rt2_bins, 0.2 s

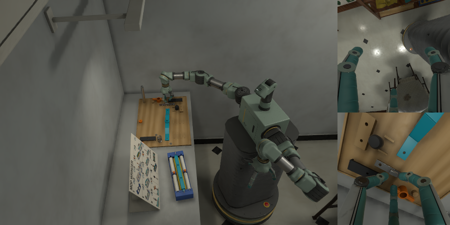R 469 -654 81, -1 0 -100, 96 -27 -1, 28, tips 0 -22 147, 19 11 147, -19 11 147. L 253 358 330, 0 0 -100, 0 -100 0, 142, tips 0 82 147, 71 -41 147, -71 -41 147. Base. Camera 869 995 1624, -17 -69 -71, -95 29 -6

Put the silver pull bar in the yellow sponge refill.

0 127 122 122 128 127 127 204 128 128 128 128 128 128 128 128 128 128 128 128 128 128 128 0 128 128 128 128 128 128 128 128 128 128 128 128
